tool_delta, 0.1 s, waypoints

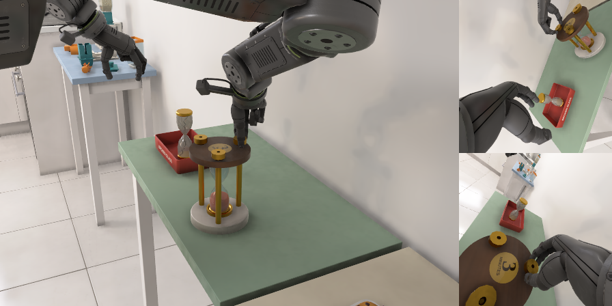R 27 360 838, 0 100 0, 5 0 100, 20, tips 12 23 104, 20 57 105, 5 55 105, -9 36 47, -18 35 43. L -237 288 1030, -3 95 31, -100 0 -9, 50, tips 13 -7 105, 20 -71 106, 5 -70 105, -8 -34 56, -18 -32 50. Base. Camera 533, 0 42 91, 100 -1 0

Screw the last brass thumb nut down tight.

R502500498500500499485t501503500i500498500m500499500r500500500l501499501 L499500501500500501501t500500500i500501500m500501500r500500500l500500500 B501500500
